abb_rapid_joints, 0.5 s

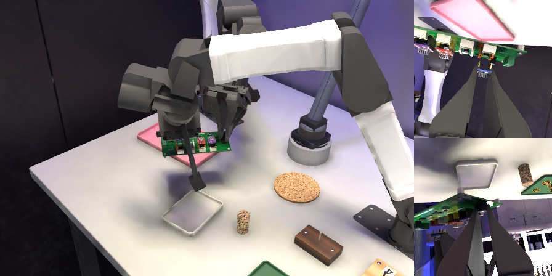R joints 65 -17 125 35 112 26, 232 -44 981, 57 34 -75, -51 86 0, 11. L joints 41 32 69 66 38 -69, 323 -75 997, -41 -69 -60, 88 -48 -5, 14. Camera 703 510 1466, -51 -66 -56, -80 60 1
T_ROB_R: MoveAbsJ [64.6,-16.9,125.3,35.1,111.9,26.4], vmax, fine, tool0;
T_ROB_R: g_MoveTo 10.6;
T_ROB_L: MoveAbsJ [41.2,31.5,68.7,66.0,38.0,-69.3], vmax, fine, tool0;
T_ROB_L: g_MoveTo 14.2;

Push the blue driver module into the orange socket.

T_ROB_R: MoveAbsJ [64.6,-16.9,125.3,35.3,111.8,26.4], vmax, fine, tool0;
T_ROB_R: g_MoveTo 0.6;
T_ROB_L: MoveAbsJ [41.3,31.5,70.2,64.5,38.0,-69.0], vmax, fine, tool0;
T_ROB_L: g_MoveTo 4.2;
